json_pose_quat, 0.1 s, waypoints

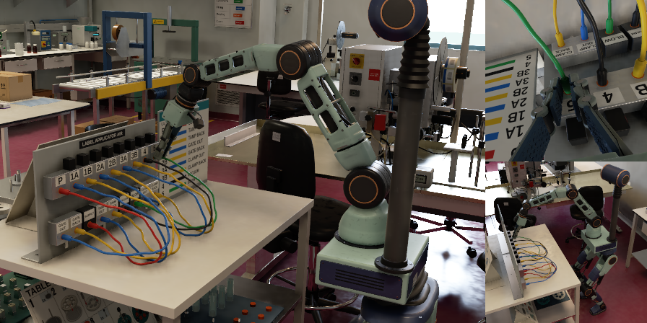R 701 -69 207, 46 0 -89, -1 100 -1, 13. Base. Camera -333 1477 678, 42 -87 -26, -89 -45 3
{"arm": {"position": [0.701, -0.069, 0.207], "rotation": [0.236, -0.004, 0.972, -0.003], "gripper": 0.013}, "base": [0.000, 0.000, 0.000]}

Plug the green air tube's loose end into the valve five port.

{"arm": {"position": [0.700, -0.069, 0.207], "rotation": [0.235, -0.003, 0.972, -0.004], "gripper": 0.026}}
